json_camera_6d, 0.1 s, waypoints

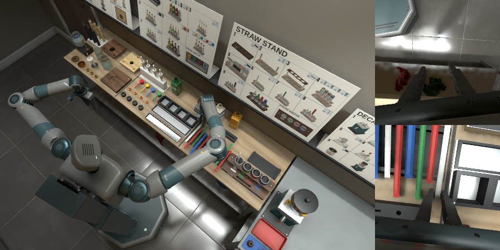R 95 -5 1649, -8 54 84, -76 -58 31, 20. L -653 -131 1657, 2 46 89, -88 -41 23, 55. Base. Camera 1488, -2 -46 -89
{"right": {"position": [0.095, -0.005, 1.649], "rotation": [-0.650, 0.608, -0.457, -0.756, -0.578, 0.307], "gripper": 0.020}, "left": {"position": [-0.653, -0.131, 1.657], "rotation": [-0.467, 0.791, -0.396, -0.884, -0.409, 0.225], "gripper": 0.055}, "base": [0.000, 0.000, 0.000]}

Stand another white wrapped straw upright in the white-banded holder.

{"right": {"position": [0.095, -0.005, 1.649], "rotation": [-0.650, 0.604, -0.462, -0.756, -0.577, 0.309], "gripper": 0.000}, "left": {"position": [-0.653, -0.131, 1.658], "rotation": [-0.467, 0.792, -0.393, -0.884, -0.409, 0.226], "gripper": 0.055}, "base": [0.000, 0.001, 0.001]}
